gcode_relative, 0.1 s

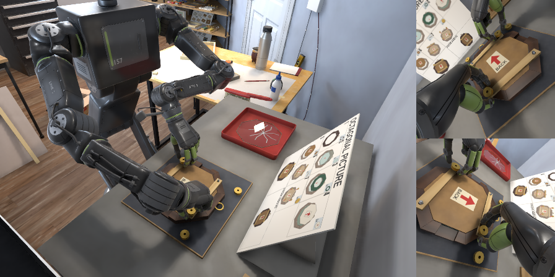R 598 -182 51, 0 0 -100, -4 100 0, 28, tips 15 26 124, 24 69 125, 6 69 125, -10 40 66, -21 39 59. L 436 -60 52, 0 -1 -100, -100 6 0, 29, tips 15 -25 124, 24 -69 125, 6 -69 125, -10 -40 66, -21 -39 60. Base. Camera 879 -453 632, -50 59 -64, 74 67 4

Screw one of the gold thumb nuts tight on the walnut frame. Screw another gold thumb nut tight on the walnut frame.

T1 G91 G1 X-0.3 Y0.0 Z0.4 A0.0 B0.0 C0.0 S28.3
T2 G91 G1 X0.0 Y0.0 Z0.0 A0.0 B0.0 C0.0 S28.5
